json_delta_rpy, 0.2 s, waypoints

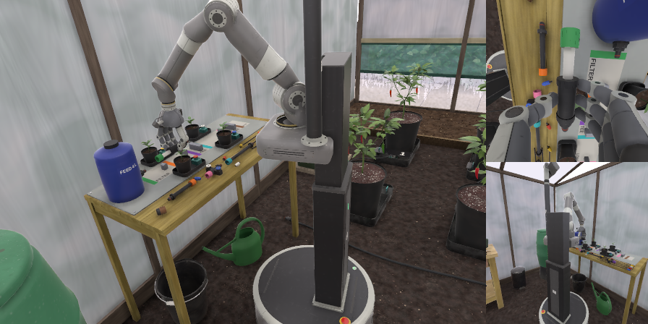R 570 91 171, 6 -1 -100, 98 -20 6, 28, tips 0 -27 175, 30 26 178, 0 24 178, -30 26 178. Base. Camera -303 1229 794, 39 -79 -47, -92 -38 -11

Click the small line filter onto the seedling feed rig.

{"arm": {"position": {"x": 46.6, "y": -28.2, "z": -0.1}, "rotation": {"roll": 0.0, "pitch": -0.7, "yaw": -0.5}, "grip": 0.08, "thumb": {"thumb_x": 0.0, "thumb_y": 20.5, "thumb_z": -7.5}, "index": {"index_x": 0.0, "index_y": -11.7, "index_z": -3.7}, "middle": {"middle_x": 0.0, "middle_y": -10.6, "middle_z": -3.6}, "ring": {"ring_x": 0.0, "ring_y": -11.6, "ring_z": -3.6}}}
